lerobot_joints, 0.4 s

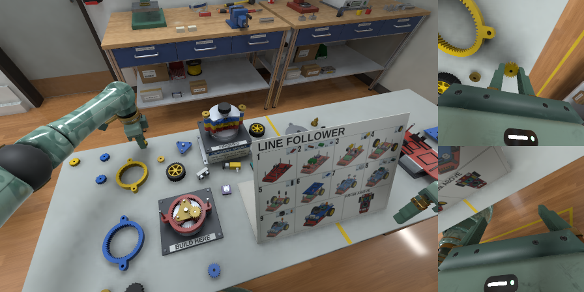R joints -6 52 26 115 164 164 111, 299 -496 115, -11 0 -99, 1 -100 0, 110. L joints 68 27 -61 51 92 -102 -20, 605 291 39, 1 0 -100, 94 34 1, 27. Torso joints 336. Base. Head 0 50. Camera 144 0 567, 64 0 -77, 0 -100 0
{"right_j1.pos": -6.4, "right_j2.pos": 51.6, "right_j3.pos": 26.1, "right_j4.pos": 114.8, "right_j5.pos": 164.1, "right_j6.pos": 163.8, "right_j7.pos": 110.6, "right_grip.pos": 100, "left_j1.pos": 67.8, "left_j2.pos": 26.9, "left_j3.pos": -60.5, "left_j4.pos": 51.4, "left_j5.pos": 92.1, "left_j6.pos": -101.8, "left_j7.pos": -19.6, "left_grip.pos": 25, "t1.pos": 335.7, "forward.pos": 0.0, "left.pos": 0.0, "turn_left.pos": 0.0, "pan.pos": 0.1, "tilt.pos": 50.0}

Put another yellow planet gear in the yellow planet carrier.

{"right_j1.pos": -6.4, "right_j2.pos": 51.6, "right_j3.pos": 26.1, "right_j4.pos": 114.8, "right_j5.pos": 164.1, "right_j6.pos": 163.8, "right_j7.pos": 110.6, "right_grip.pos": 100, "left_j1.pos": 67.9, "left_j2.pos": 36.6, "left_j3.pos": -63.5, "left_j4.pos": 82.6, "left_j5.pos": 104.1, "left_j6.pos": -115.1, "left_j7.pos": 23.3, "left_grip.pos": 0, "t1.pos": 335.7, "forward.pos": 0.1, "left.pos": 0.1, "turn_left.pos": 0.0, "pan.pos": -0.1, "tilt.pos": 50.1}
